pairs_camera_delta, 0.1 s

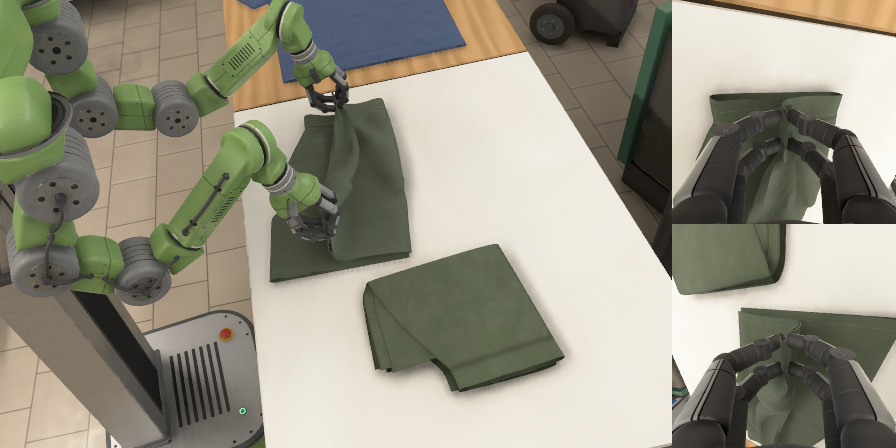R -18 4 1281, 51 52 69, -85 44 29, 0, tips 18 -7 144, 18 8 143, -18 9 144, -18 -7 143. L -2 -291 1580, 43 55 72, 89 -40 -22, 1, tips 19 9 145, 18 -8 143, -18 -8 143, -18 9 144. Base. Camera 1064, -13 -65 -75

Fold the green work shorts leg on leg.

R: position x=-8 y=+8 z=+7 rotation rx=+0.1 ry=-1.0 rz=+0.8 thumb thumb_x=+0 thumb_y=+23 thumb_z=-14 index index_x=+0 index_y=-32 index_z=-21 middle middle_x=+0 middle_y=-33 middle_z=-22 ring ring_x=+0 ring_y=+32 ring_z=-21 | L: position x=-3 y=+3 z=+2 rotation rx=-0.1 ry=+0.0 rz=+0.0 grip=-1 thumb thumb_x=+0 thumb_y=-25 thumb_z=-15 index index_x=+0 index_y=+33 index_z=-21 middle middle_x=+0 middle_y=+33 middle_z=-22 ring ring_x=+0 ring_y=-34 ring_z=-22 | base forward=+0 left=+0 turn_left=+0.0
